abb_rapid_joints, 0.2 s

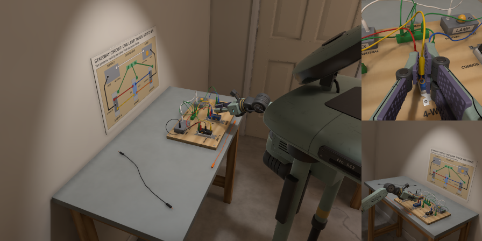R joints 97 67 -74 132 -113 55 16, 726 -148 95, 86 24 -45, 27 -96 0, 7. Torso joints 617. Base. Camera -180 715 823, 69 -48 -54, -58 -81 -2
MoveAbsJ [97.3,67.5,-73.7,132.3,-112.9,55.1,15.7], vmax, fine, tool0;
g_MoveTo 7.2;
Set_torso [617.3];
Set_base [0.0,0.0,0.0];

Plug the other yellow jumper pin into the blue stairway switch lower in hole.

MoveAbsJ [97.5,67.0,-74.3,132.0,-113.2,54.8,15.2], vmax, fine, tool0;
g_MoveTo 0.1;
